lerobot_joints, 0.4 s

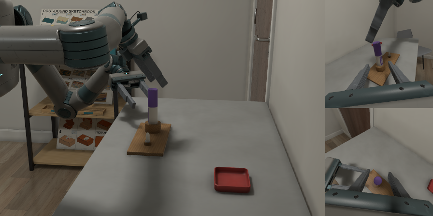R joints 94 26 -85 119 -116 78 64, 612 14 968, 50 30 -81, 52 -85 0, 69. L joints 15 24 -13 129 62 -67 161, 562 69 873, 49 -80 -34, -85 -52 0, 70. Torso joints 609. Base. Camera 678 -1363 1312, -3 95 -31, 100 4 0
{"right_j1.pos": 93.6, "right_j2.pos": 26.4, "right_j3.pos": -85.0, "right_j4.pos": 119.4, "right_j5.pos": -115.8, "right_j6.pos": 77.9, "right_j7.pos": 64.4, "right_grip.pos": 54, "left_j1.pos": 15.3, "left_j2.pos": 24.2, "left_j3.pos": -12.7, "left_j4.pos": 128.8, "left_j5.pos": 62.2, "left_j6.pos": -66.9, "left_j7.pos": 160.7, "left_grip.pos": 55, "t1.pos": 609.1, "forward.pos": 0.0, "left.pos": 0.0, "turn_left.pos": 0.0}

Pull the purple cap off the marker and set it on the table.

{"right_j1.pos": 91.4, "right_j2.pos": 26.7, "right_j3.pos": -86.1, "right_j4.pos": 120.2, "right_j5.pos": -118.6, "right_j6.pos": 77.2, "right_j7.pos": 65.1, "right_grip.pos": 54, "left_j1.pos": 16.7, "left_j2.pos": 21.1, "left_j3.pos": -15.6, "left_j4.pos": 125.9, "left_j5.pos": 58.9, "left_j6.pos": -66.4, "left_j7.pos": 160.1, "left_grip.pos": 55, "t1.pos": 609.0, "forward.pos": -0.1, "left.pos": 0.1, "turn_left.pos": 0.0}
